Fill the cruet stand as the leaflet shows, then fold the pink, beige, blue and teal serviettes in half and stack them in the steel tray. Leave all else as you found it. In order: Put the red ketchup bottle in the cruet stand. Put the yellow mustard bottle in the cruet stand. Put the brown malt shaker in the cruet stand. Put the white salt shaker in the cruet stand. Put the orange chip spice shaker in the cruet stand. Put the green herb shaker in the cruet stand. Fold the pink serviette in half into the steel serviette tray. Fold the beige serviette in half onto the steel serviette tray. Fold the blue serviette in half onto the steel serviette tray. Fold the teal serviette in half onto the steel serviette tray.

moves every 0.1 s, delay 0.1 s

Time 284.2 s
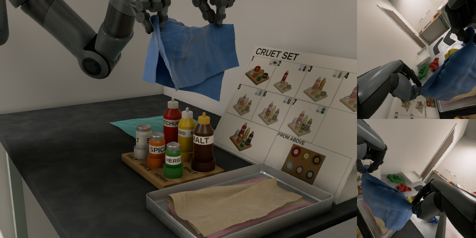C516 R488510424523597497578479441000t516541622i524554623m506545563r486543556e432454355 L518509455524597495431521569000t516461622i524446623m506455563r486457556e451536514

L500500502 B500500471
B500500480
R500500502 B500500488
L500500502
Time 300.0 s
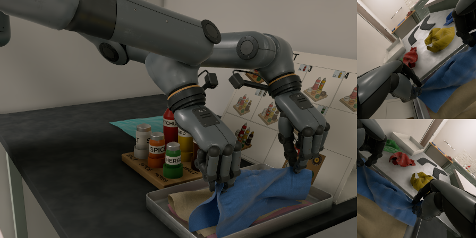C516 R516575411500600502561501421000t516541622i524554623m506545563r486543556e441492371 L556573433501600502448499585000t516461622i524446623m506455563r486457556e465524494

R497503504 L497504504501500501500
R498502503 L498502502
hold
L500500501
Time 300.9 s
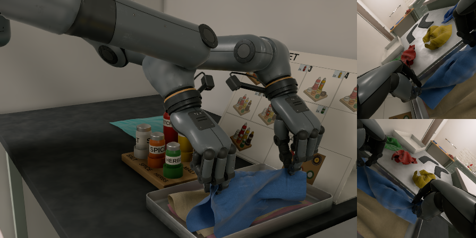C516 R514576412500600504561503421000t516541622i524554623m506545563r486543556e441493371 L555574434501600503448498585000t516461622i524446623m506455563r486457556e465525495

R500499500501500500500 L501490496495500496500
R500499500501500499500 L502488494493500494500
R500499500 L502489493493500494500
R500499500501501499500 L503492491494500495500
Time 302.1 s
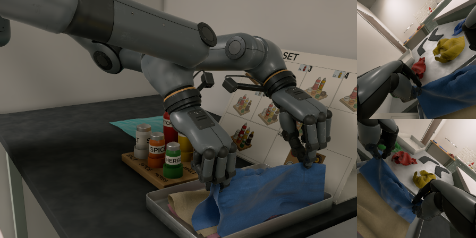C516 R515576413502600506561504421000t516541622i524554623m506545563r486543556e441492370 L559567425516597484449522583000t516461622i524446623m506455563r486457556e462528495

hold
hold
hold
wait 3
R499500501 L498500502502500501500
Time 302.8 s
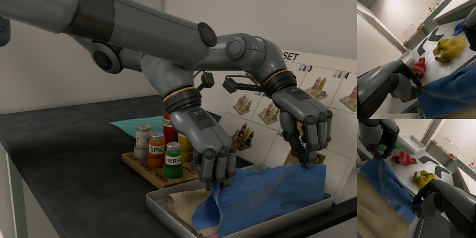C516 R515576413502600506561504421000t516541622i524554623m506545563r486543556e441492370 L559567425516597484449522583000t516461622i524446623m506455563r486457556e462528495

R497501503 L497501504505500504500
R495502505500500501500 L495502506507500506500
R494503506501500502500 L493504507509500507500
R493503507501500503500 L492507507508500507500
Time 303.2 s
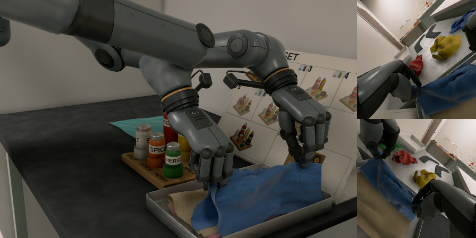C516 R513576414500600506561505421000t516541622i524554623m506545563r486543556e441493370 L556569427509599494448510585000t516461622i524446623m506455563r486457556e463526495

R493503508 L493507507507500506500
R493504509500500502500 L493507507506500506500
R492505509501500502500 L494508507505500505500
R492505508501500502500 L494508507504500504500
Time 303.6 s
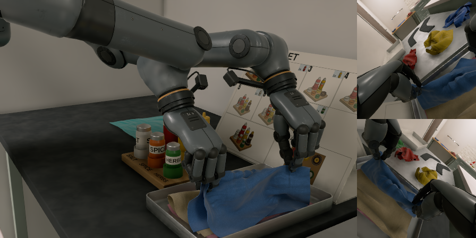C516 R510578418497600507561507421000t516541622i524554623m506545563r486543556e441494372 L553572431500600503448498585000t516461622i524446623m506455563r486457556e464525494

R493505507501500502500 L494508506504500504500
R495504506501500502500 L496507504503500503500
R496503504 L497505503502500502500
R498501502
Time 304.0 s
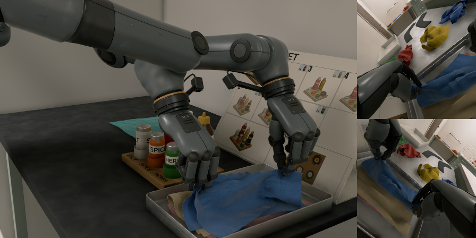C516 R507580421495600508561510421000t516542622i524554623m506545563r486543556e441495373 L551575433496600507448492585000t516461622i524446623m506455563r486457556e464525494

hold
hold
hold
R497500500501500501500e498504497 L498500499
R494501499 L496501497
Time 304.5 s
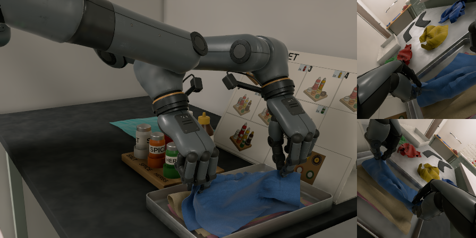C516 R506580421494599509561511421000t516542622i524554623m506545563r486543556e441496372 L551575433496600507448491585000t516461622i524446623m506455563r486457556e464525494

R491501498 L493502495
R490502497 L492502495
R491502498501500501500 L493502496
R493501499 L495501497
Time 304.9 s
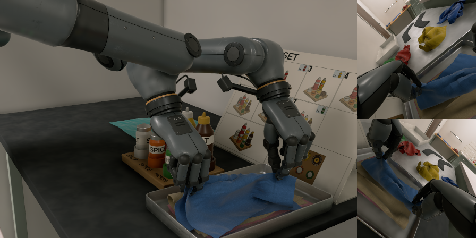C516 R503581420494599510560512421000t516542622i524554623m506545563r486543556e440496370 L548576431496600507448492585000t516461622i524446623m506455563r486457556e463527494

hold
L499500500
hold
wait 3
Le502499503
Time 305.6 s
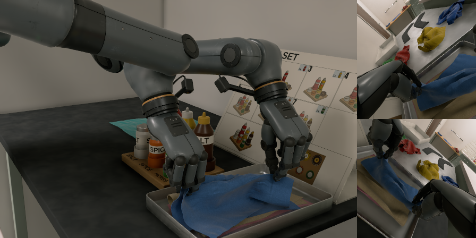C516 R502581420493599510560512421000t516542622i524554623m506545563r486543556e440496369 L547576431496600507448491585000t516461622i524446623m506455563r486457556e462528494

Le507493512
L500499499e511487519
Le513484520
L500499500499500500500t502493498i500506498e513482519
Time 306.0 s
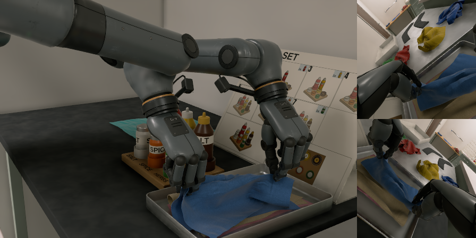C516 R502581420493599510560512421000t516542622i524554623m506545563r486543556e440496369 L547576431496600508448491585000t516461622i524446623m506455563r486457556e466523501

Lt501494498i499505498e513479517
L500500500t501492497i499507497e512477514
Lt501494498i499505498e512476511
Le511475509
